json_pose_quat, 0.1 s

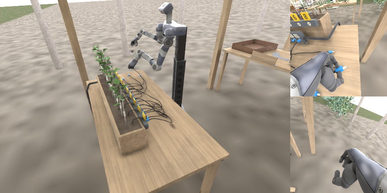R 424 -544 220, 10 28 -96, 94 -35 0, 16, tips 17 25 106, 17 69 107, 7 44 74, -10 40 66, -21 39 60. L 502 -38 89, 26 -36 -90, -66 -74 11, 3, tips 18 -33 106, 19 -58 108, 6 -44 66, -10 -40 59, -22 -40 53. Base. Camera 462 1820 854, -6 -84 -55, -99 10 -5
{"right": {"position": [0.424, -0.544, 0.220], "rotation": [0.086, -0.812, -0.565, -0.122], "gripper": 0.016, "thumb": [0.017, 0.025, 0.106], "index": [0.017, 0.069, 0.107], "middle": [0.007, 0.044, 0.074], "ring": [-0.010, 0.040, 0.066], "little": [-0.021, 0.039, 0.060]}, "left": {"position": [0.502, -0.038, 0.089], "rotation": [0.130, 0.915, -0.334, 0.188], "gripper": 0.003, "thumb": [0.018, -0.033, 0.106], "index": [0.019, -0.058, 0.108], "middle": [0.006, -0.044, 0.066], "ring": [-0.010, -0.040, 0.059], "little": [-0.022, -0.040, 0.053]}, "base": [0.000, 0.000, 0.000]}

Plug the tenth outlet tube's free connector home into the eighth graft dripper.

{"right": {"rotation": [0.086, -0.812, -0.565, -0.121], "index": [0.017, 0.069, 0.108]}, "left": {"position": [0.504, 0.006, 0.118], "rotation": [0.144, 0.931, -0.275, 0.192], "gripper": 0.000, "thumb": [0.018, -0.042, 0.101], "index": [0.020, -0.048, 0.103], "middle": [0.006, -0.044, 0.063], "ring": [-0.010, -0.041, 0.057], "little": [-0.022, -0.041, 0.051]}}
